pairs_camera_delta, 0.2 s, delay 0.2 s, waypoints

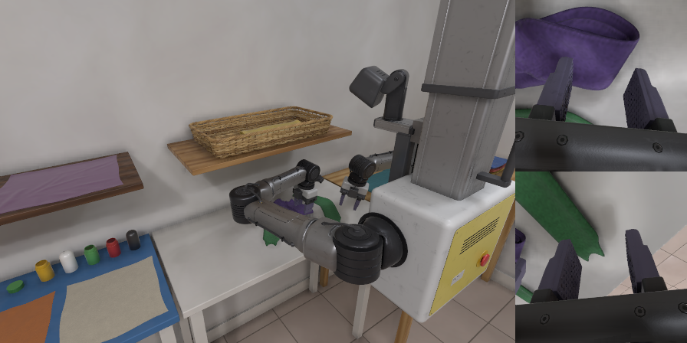R 371 129 1115, -12 85 51, 90 31 -30, 46. L 193 146 1162, -2 87 50, 52 43 -73, 52. Base. Camera 664, -4 -91 -41

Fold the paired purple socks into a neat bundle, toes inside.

R: position x=+0 y=+0 z=+0 | L: position x=-1 y=+23 z=+10 rotation rx=-0.1 ry=-0.8 rz=-0.4 grip=+3 | base forward=+0 left=+1 turn_left=+0.0
